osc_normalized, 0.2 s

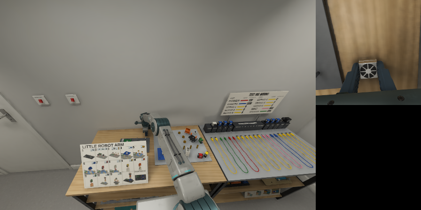R 727 166 14, 0 -1 -100, 99 -11 0, 29. Base. Camera 11 139 857, 81 -10 -57, -12 -99 0

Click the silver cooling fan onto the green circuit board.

[-0.008, 0.014, 0.136, 0.000, 0.000, 0.000, 0.98, 0.000, 0.000, 0.000]
